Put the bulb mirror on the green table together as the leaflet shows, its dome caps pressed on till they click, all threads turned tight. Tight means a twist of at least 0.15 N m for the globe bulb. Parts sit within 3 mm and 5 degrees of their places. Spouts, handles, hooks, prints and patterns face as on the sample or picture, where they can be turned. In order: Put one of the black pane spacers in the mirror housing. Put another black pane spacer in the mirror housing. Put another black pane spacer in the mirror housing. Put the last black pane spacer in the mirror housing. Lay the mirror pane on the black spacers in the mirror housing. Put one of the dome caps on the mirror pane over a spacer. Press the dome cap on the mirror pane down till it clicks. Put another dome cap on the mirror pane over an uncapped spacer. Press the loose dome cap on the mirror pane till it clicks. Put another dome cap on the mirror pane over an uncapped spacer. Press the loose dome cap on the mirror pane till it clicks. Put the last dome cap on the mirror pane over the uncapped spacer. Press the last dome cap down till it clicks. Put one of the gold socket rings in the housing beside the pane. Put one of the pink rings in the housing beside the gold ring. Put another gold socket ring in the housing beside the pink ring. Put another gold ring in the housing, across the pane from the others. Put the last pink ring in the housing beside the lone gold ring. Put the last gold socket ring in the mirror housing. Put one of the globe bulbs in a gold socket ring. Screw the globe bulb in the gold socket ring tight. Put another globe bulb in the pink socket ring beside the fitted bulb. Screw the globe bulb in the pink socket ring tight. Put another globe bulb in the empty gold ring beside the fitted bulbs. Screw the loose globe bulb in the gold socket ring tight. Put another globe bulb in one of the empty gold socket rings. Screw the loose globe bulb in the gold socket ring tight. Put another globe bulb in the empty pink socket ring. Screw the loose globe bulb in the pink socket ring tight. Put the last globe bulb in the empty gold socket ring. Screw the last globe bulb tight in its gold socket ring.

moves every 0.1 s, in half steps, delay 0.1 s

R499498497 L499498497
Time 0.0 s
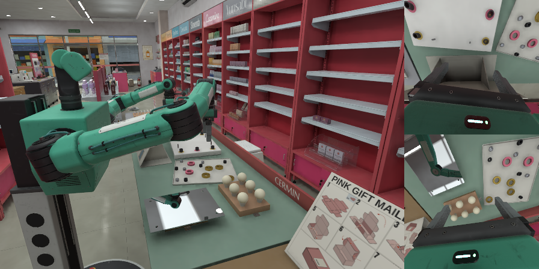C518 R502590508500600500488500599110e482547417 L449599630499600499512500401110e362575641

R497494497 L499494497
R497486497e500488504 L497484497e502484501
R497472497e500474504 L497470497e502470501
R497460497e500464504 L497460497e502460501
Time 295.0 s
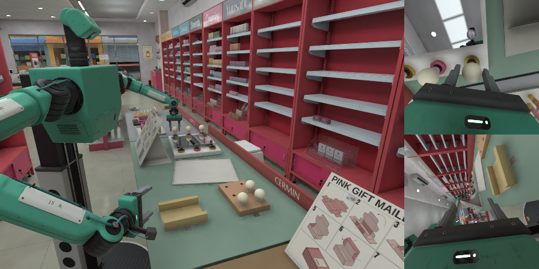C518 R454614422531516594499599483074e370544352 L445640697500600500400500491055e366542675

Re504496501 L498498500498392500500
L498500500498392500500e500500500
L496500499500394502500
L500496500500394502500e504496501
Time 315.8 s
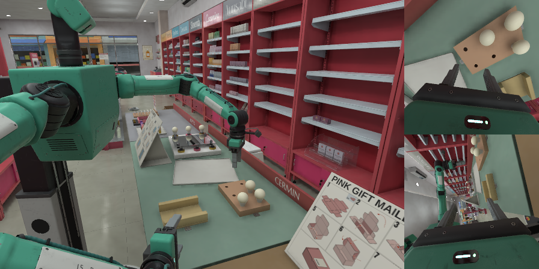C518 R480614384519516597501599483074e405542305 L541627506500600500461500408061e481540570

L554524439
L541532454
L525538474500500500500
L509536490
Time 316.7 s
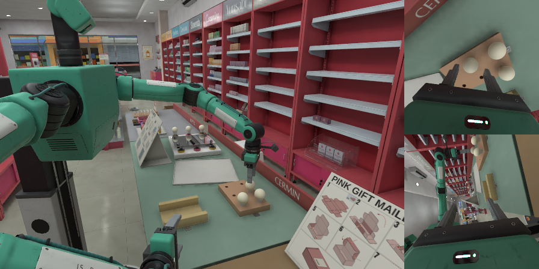C518 R480614384519516597501599483074e405542305 L551636494500600500461500408061e486548552

L496526507
L496536507
L498538506e501522484
L497536503e501520482
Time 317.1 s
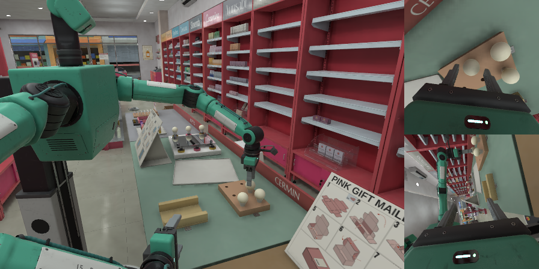C518 R480614384519516597501599483074e405542305 L551643495500600500462500408061e486552551

L498528501
L498516501
hold
hold
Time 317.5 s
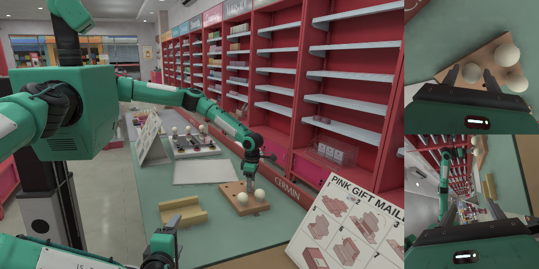C518 R480615384519516597501599483074e405542305 L551648495500600500461500408061e486555550

L498498501500498500495
hold
L498498501500500500495
hold
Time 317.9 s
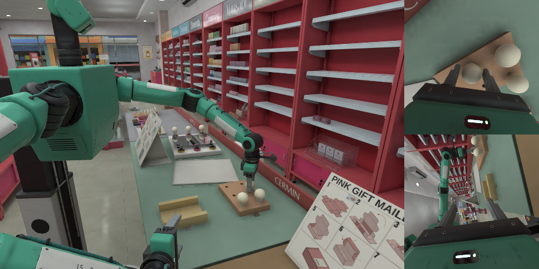C518 R480614384519516597501599483074e405542305 L551648495500600501462500407050e486555550

L498496501500500500495
hold
L498498501498500499495
hold
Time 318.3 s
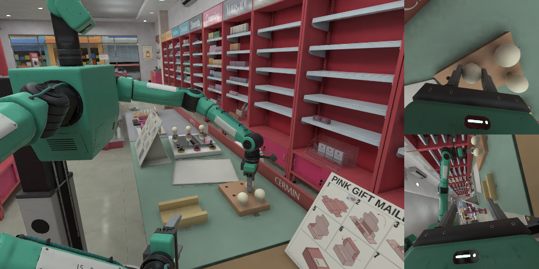C518 R480614384519516597501599483074e405542305 L551648495500600500462500407044e486555550

L497500503500500500495
hold
hold
L499482502
L499462502
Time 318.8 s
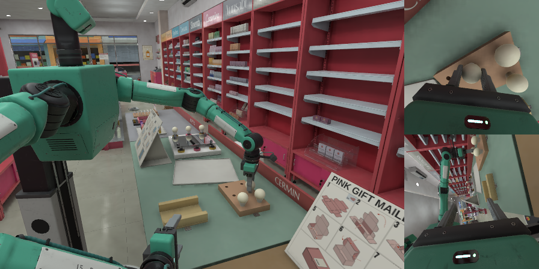C518 R480615384519516597501599483074e405542305 L551648495500600500462500407043e486554550

L498446501
L495436503e502464513
L495416509e503450518
L494406519500498500500e498444529
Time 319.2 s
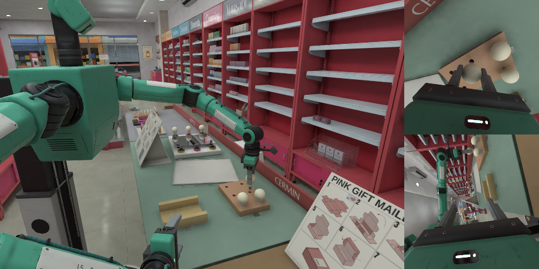C518 R480615384519516597501599483074e405543305 L551633496500600500462500407043e486546555

L488426538500488500500
L483458557499474502500
L480482573499466502500
L477496583500464500500
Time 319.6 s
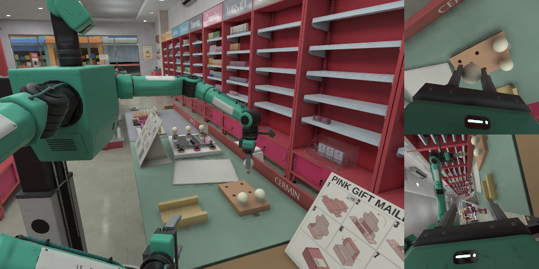C518 R480614384519516597501599483074e405543305 L548622504500600500475500403043e483539567

Re504504501 L474502586500464500500e470492564
L474502586500464500500e469492562
L474500586500464500500e467492559
L474500586500464500500
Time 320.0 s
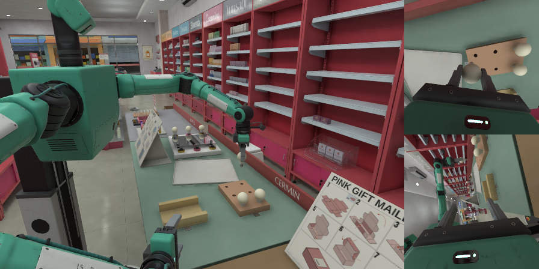C518 R480615384519516597501599483074e404543305 L543623525500600500505500400043e475537582

L476500587500464500500
L476504587499462502500
L476504587499462502500e463498547
L476502587500464500500e458494548
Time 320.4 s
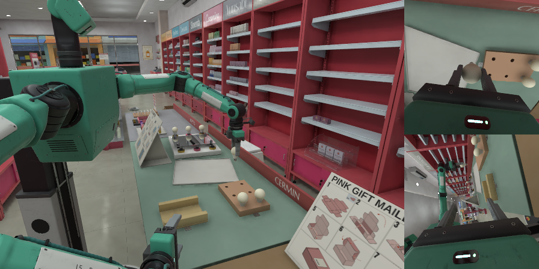C518 R480614384519516597501599483074e405543305 L538624541499600500530500405043e466536594

L474500586500464500500e459496546
L473502588500464500500e457500544
L476502587500464500500
L476502587500464500500
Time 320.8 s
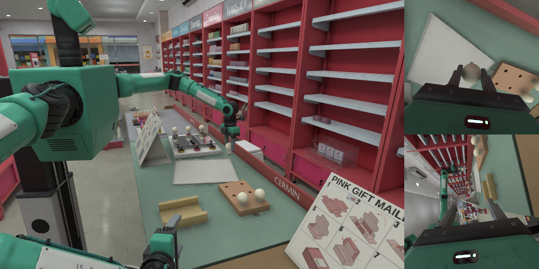C518 R480614384519516597501599483074e405543305 L532624563500600500558500418043e456536604

L476502587500464500500
L474502586500464500500
L474502584500464500500e462498528
L476502585502464501500e463494524
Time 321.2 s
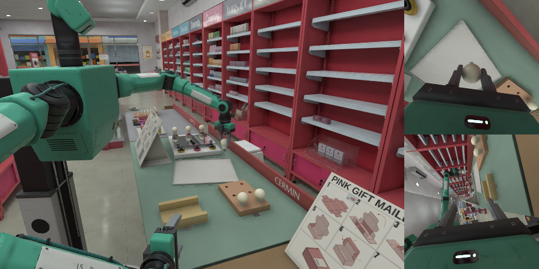C518 R480614384519516597501599483074e405543305 L527625581500600499578500437043e446536612

L476502585502464501500e466500521
L474502586500464500500e459504523
L474502586500464500500e464502521
L476502587500462500500e466502517
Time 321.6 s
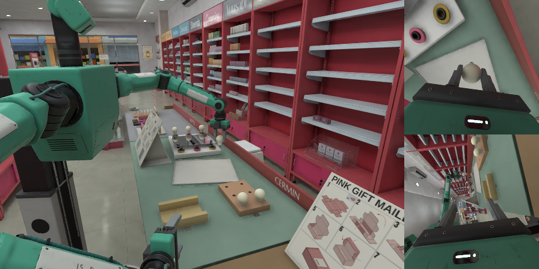C518 R480614384519516597501599483074e405543305 L521626600499600500592500461043e437536617

L476502585500464500500e471504514
L475504582500464500500e473504513
L478506573501464498500e478504510
L480508565500466500500e486506506
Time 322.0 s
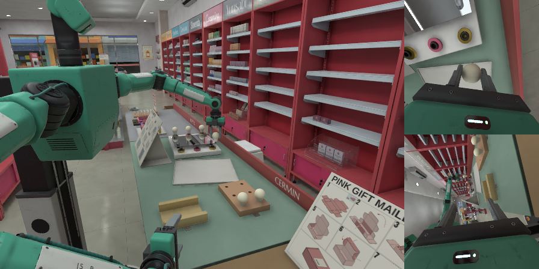C518 R480614384519516597501599483074e405543305 L517627616500600499599500485043e430537621

L484510554502472501500e495506503
L487514542502480501500
L491520531
L492526520500498500500
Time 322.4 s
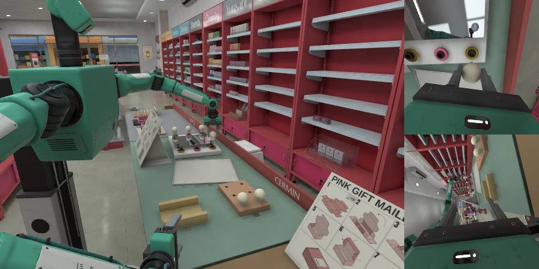C518 R480614384519516597501599483074e405543305 L514630627500600500600500503043e429538621

L495518511
hold
hold
hold
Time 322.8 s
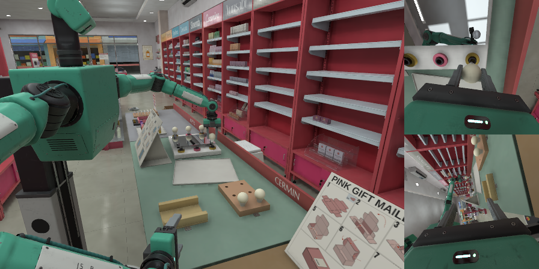C518 R480614384519516597501599483074e405543305 L513633629499600500600501503043e429539621

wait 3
L499496498
hold
L498498499
hold
hold
L501506504
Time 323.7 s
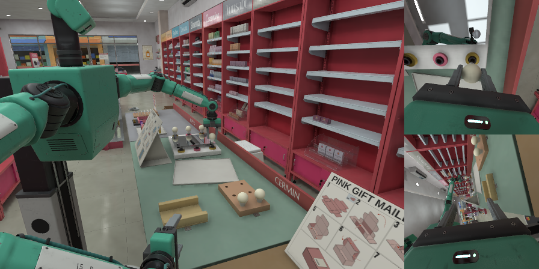C518 R480614384519516597501599483074e405543305 L513633629499600500600501503043e429539621

L502514507
L501518504
L498518501
L498518499
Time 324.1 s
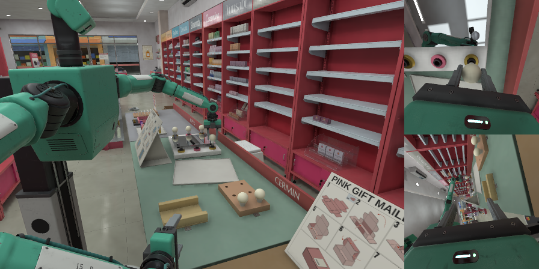C518 R480614384519516597501599483074e405543305 L514637630499600500600501503043e431541620

L498516499
hold
hold
hold
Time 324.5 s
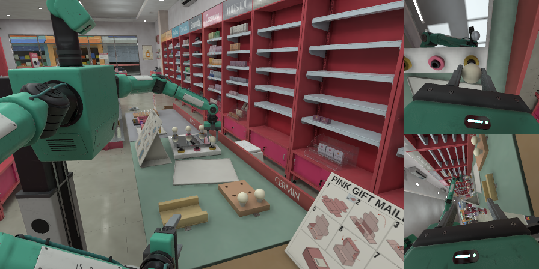C518 R480614384519516597501599483074e405543305 L514639630500600500600500503043e432542620

L498506499500524500500
L498506499500550500500
L498506501500574500500e503498497
L498506501500594500500
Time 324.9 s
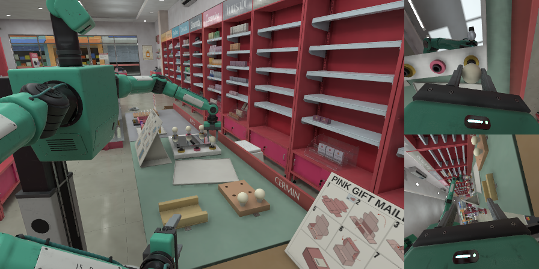C518 R480614384519516597501599483074e405543305 L514639630499600500598501479043e432542620

L498504501500602500500
L496504501501604498500
L496504501499604498500e500502500
L496504501498604499500
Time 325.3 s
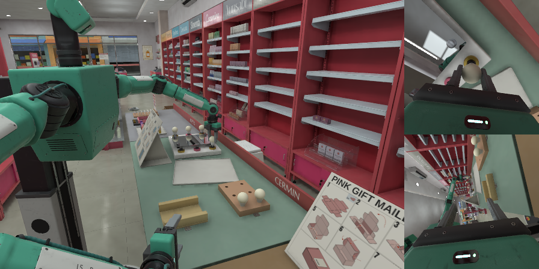C518 R480614384519516597501599483074e405543305 L514639630500600500548500413043e431542620

L496504501500604500500
L496504501500604500500
L496504501500604500500e505500497
L496504501500602500500
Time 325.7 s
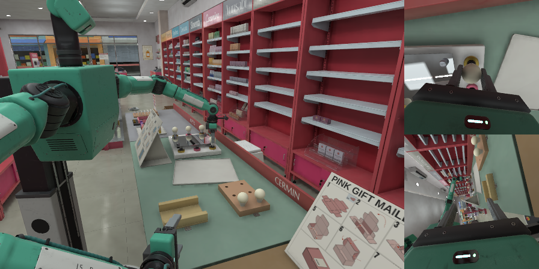C518 R480614384519516597501599483074e405543305 L514639630500600500483500401043e431543620

L495504503500604500500
L495504503498604499500
L497502503500604500500e505504497
L497502503501604498500
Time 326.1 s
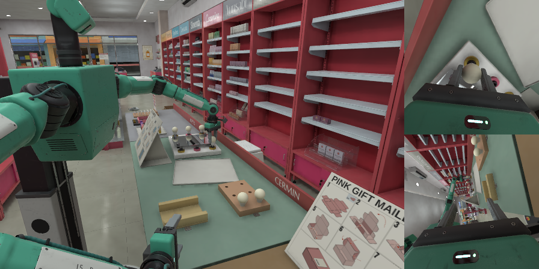C518 R480614384519516597501599483074e405543305 L514639629499600499419499441043e431544620

L497502503501604498500
L497502503501604498500e504504499
L497502503501604498500
L497502503501604498500
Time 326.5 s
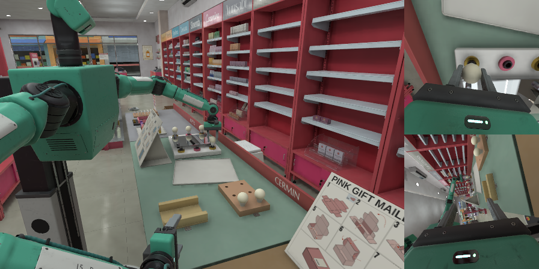C518 R480615384519516597501599483074e405543305 L514639629499600499401499515043e431544620

L499502504501602498500e507504498
L499502504501600498500
L499502504499586498500
L499502504499564498500
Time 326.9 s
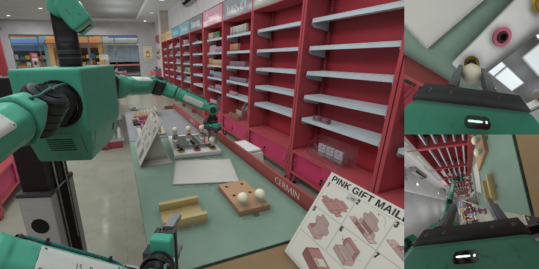C518 R480614384519516597501599483074e405543305 L514639630499600500442499582043e431545620

L499500504501534498500
L499500502500512500500
hold
hold
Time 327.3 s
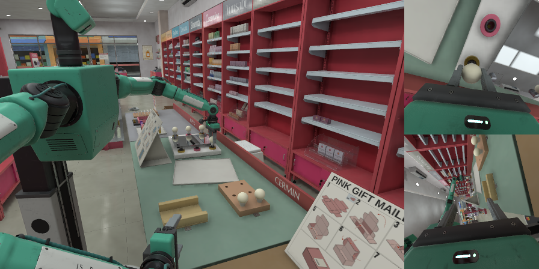C518 R480614384519516597501599483074e405543305 L514639630498600500456500590043e431545620

L499500502501500498511
hold
hold
hold
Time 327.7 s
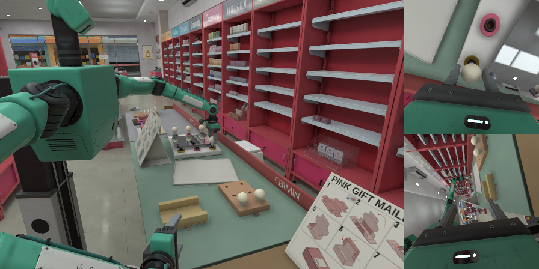C518 R480614384519516597501599483074e405543305 L514640630499600500456500590054e430545620

L496498499500496500500
L496498499500474500500e507498498
L498498499500450500500
L500496500500422500500
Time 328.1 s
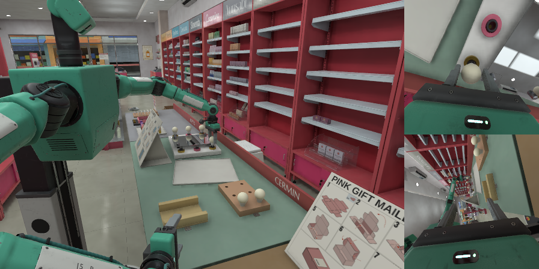C518 R480614384519516597501599483074e405543305 L514640630499600500444500583054e431545620

L498498499499402502500e507494496
L498498499500394500500
L498498499500392500500
L498498501499392502500
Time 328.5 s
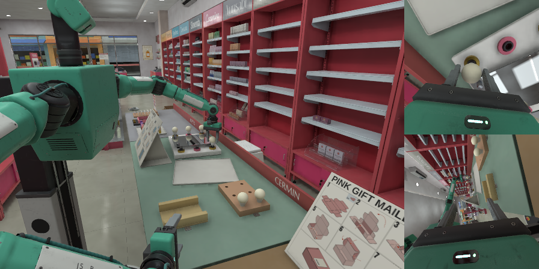C518 R480614384519516597501599483074e405543305 L514639630499600499403500525054e431544620

L498498499499390502500e509498497
L498500499500392500500
L498498499502392501500
L496498499501392502500e509496497
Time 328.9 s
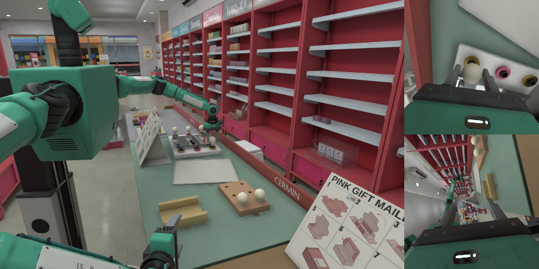C518 R480614384519516597501599483074e405543305 L514640630500600499416499446054e431544620

L498498499500392500500
L500496500500392500500
L498498499500390500500
L498498499500392500500e507498498
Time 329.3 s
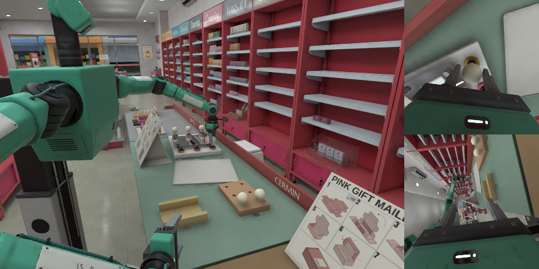C518 R480614384519516597501599483074e405543305 L514639630500600500482500402054e431543620

L496498501499392502500
L498498499499392502500
L498498499500392500500e505496497
L498498499500390500500
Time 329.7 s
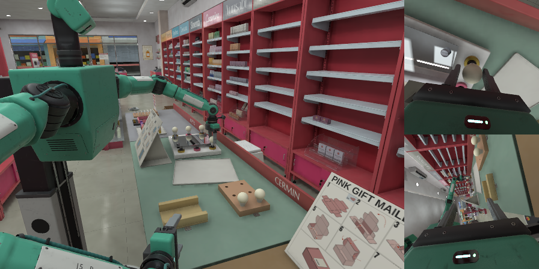C518 R480614384519516597501599483074e405543305 L514640630499600500567500426054e432543620

L498498499500390500500
L498500499500392500500e509494497
L498498499500392500500
L498496499500392500500
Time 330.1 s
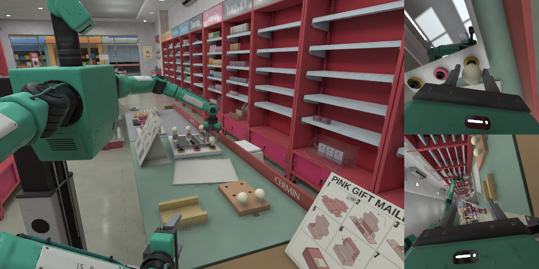C518 R480614384519516597501599483074e405543305 L514640630500600500599500488054e432541619

L496498501499394502500
L498498501499412502500
L498498499500434500495e505496497
L498498499500464500500
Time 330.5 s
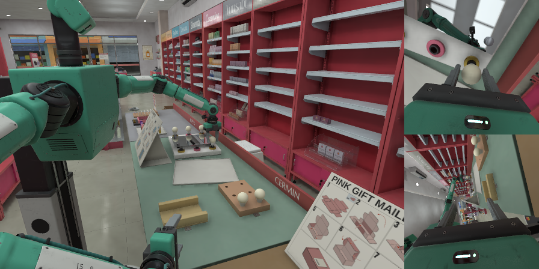C518 R480614384519516597501599483074e405543305 L514640630499600499583501556054e432541619

L498498499500488500500
hold
L498500499
L498500499500500500495
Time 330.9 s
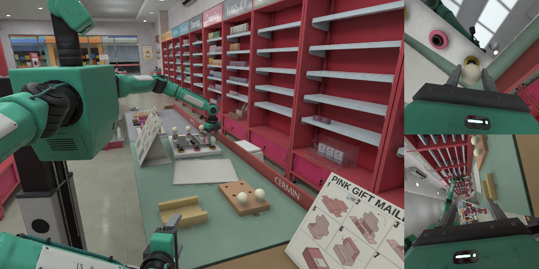C518 R480614384519516597501599483074e405543305 L514640630499600499576501564049e433541619

L498498499
L498498499500500500495
hold
L498498499501504498495
L498498499501526498500
